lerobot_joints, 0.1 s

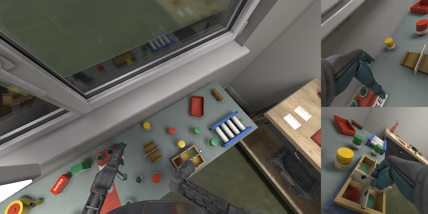R joints -22 26 -60 99 -39 -94 135, 138 -181 869, 6 -6 -100, 44 -89 8, 0, tips 15 38 124, 24 52 126, 6 53 125, -10 43 56. L joints -57 12 -4 125 -9 -32 20, 202 241 953, 0 0 -100, -100 0 0, 96, tips 15 12 123, 21 -106 124, 4 -106 125, -13 -107 122. Torso joints 636. Base. Head 0 69. Camera 216 0 1774, 36 0 -93, 0 -100 0
{"right_j1.pos": -21.8, "right_j2.pos": 26.2, "right_j3.pos": -59.6, "right_j4.pos": 99.5, "right_j5.pos": -39.0, "right_j6.pos": -94.1, "right_j7.pos": 135.3, "right_grip.pos": 0, "right_thumb_x.pos": 14.7, "right_thumb_y.pos": 37.9, "right_thumb_z.pos": 124.2, "right_index_x.pos": 23.5, "right_index_y.pos": 51.7, "right_index_z.pos": 125.7, "right_middle_x.pos": 6.2, "right_middle_y.pos": 53.0, "right_middle_z.pos": 125.0, "right_ring_x.pos": -10.4, "right_ring_y.pos": 42.7, "right_ring_z.pos": 55.8, "left_j1.pos": -57.2, "left_j2.pos": 12.1, "left_j3.pos": -4.0, "left_j4.pos": 125.3, "left_j5.pos": -9.3, "left_j6.pos": -31.6, "left_j7.pos": 19.7, "left_grip.pos": 100, "left_thumb_x.pos": 15.0, "left_thumb_y.pos": 12.0, "left_thumb_z.pos": 123.1, "left_index_x.pos": 21.1, "left_index_y.pos": -105.7, "left_index_z.pos": 124.2, "left_middle_x.pos": 4.0, "left_middle_y.pos": -106.2, "left_middle_z.pos": 125.3, "left_ring_x.pos": -12.6, "left_ring_y.pos": -106.9, "left_ring_z.pos": 121.5, "t1.pos": 635.6, "forward.pos": 0.0, "left.pos": 0.0, "turn_left.pos": 0.0, "pan.pos": -0.1, "tilt.pos": 68.8}

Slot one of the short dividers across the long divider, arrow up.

{"right_j1.pos": -21.8, "right_j2.pos": 26.2, "right_j3.pos": -59.6, "right_j4.pos": 99.5, "right_j5.pos": -39.0, "right_j6.pos": -94.1, "right_j7.pos": 135.3, "right_grip.pos": 5, "right_thumb_x.pos": 14.7, "right_thumb_y.pos": 34.5, "right_thumb_z.pos": 124.1, "right_index_x.pos": 22.9, "right_index_y.pos": 56.2, "right_index_z.pos": 126.2, "right_middle_x.pos": 6.2, "right_middle_y.pos": 57.0, "right_middle_z.pos": 125.0, "right_ring_x.pos": -10.4, "right_ring_y.pos": 42.3, "right_ring_z.pos": 56.0, "left_j1.pos": -57.2, "left_j2.pos": 12.1, "left_j3.pos": -4.0, "left_j4.pos": 125.4, "left_j5.pos": -9.3, "left_j6.pos": -31.6, "left_j7.pos": 19.7, "left_grip.pos": 100, "left_thumb_x.pos": 15.0, "left_thumb_y.pos": 12.0, "left_thumb_z.pos": 123.1, "left_index_x.pos": 21.1, "left_index_y.pos": -105.6, "left_index_z.pos": 124.2, "left_middle_x.pos": 4.0, "left_middle_y.pos": -106.2, "left_middle_z.pos": 125.3, "left_ring_x.pos": -12.6, "left_ring_y.pos": -106.9, "left_ring_z.pos": 121.5, "t1.pos": 635.6, "forward.pos": 0.0, "left.pos": 0.0, "turn_left.pos": 0.0, "pan.pos": 0.0, "tilt.pos": 68.8}
